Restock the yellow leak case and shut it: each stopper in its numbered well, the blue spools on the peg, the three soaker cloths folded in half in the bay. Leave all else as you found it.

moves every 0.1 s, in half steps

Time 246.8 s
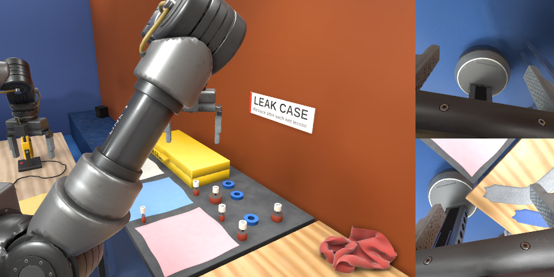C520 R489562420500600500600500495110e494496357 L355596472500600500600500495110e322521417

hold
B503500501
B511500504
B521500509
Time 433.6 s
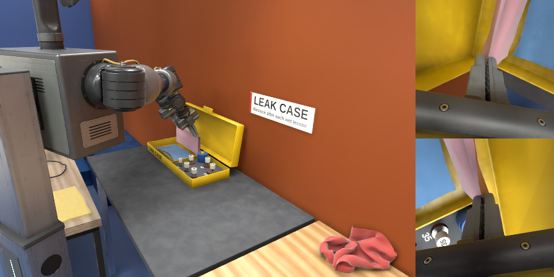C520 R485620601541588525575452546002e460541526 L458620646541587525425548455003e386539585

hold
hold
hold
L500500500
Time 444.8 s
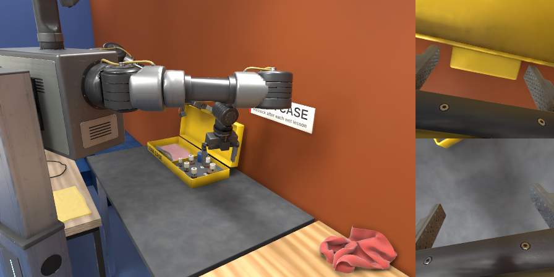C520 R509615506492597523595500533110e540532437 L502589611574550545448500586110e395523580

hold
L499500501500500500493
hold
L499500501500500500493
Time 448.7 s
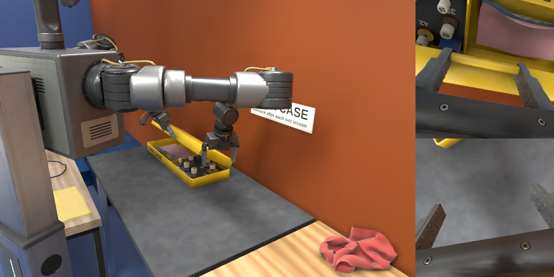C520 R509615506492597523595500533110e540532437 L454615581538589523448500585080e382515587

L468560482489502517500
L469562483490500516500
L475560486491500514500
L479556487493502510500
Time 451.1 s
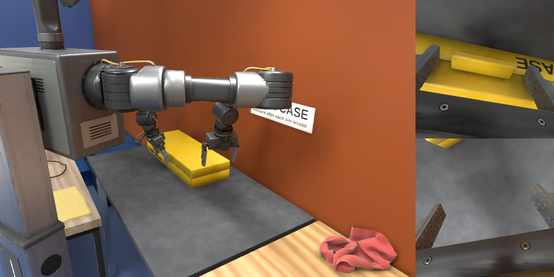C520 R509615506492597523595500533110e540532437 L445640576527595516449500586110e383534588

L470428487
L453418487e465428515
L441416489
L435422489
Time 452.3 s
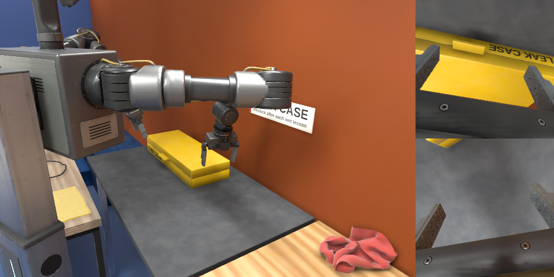C520 R509615506492597523595500533110e540532437 L422608571527595516449500586110e364508593

hold
hold
hold
hold
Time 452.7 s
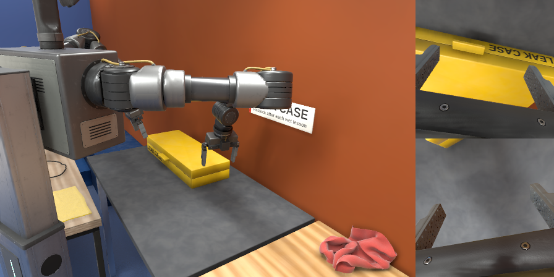C520 R509615506492597523595500533110e540532437 L422608571527595516449500586110e364508593

hold
hold
hold
hold
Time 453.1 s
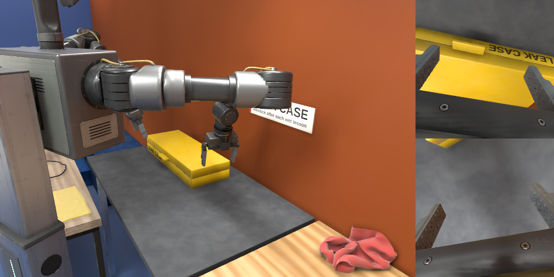C520 R509615506492597523595500533110e540532437 L422608571527595516449500586110e364508593

done
